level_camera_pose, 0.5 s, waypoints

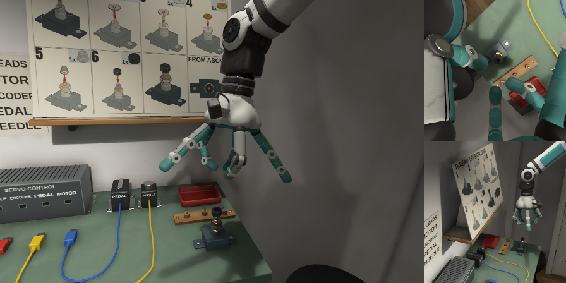R 30 202 420, -12 98 -19, -23 16 96, 35, tips 0 -29 133, 112 -37 129, 14 19 133, -14 19 133, -112 -37 129. Camera 368, 2 31 95, 100 -5 0
R507550355488598481477516596035t500500500i500500500m500500500r500500500l500500500

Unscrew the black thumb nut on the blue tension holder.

R507561355500600499473501596030t500506499i501500500m500500499r500500499l499500500
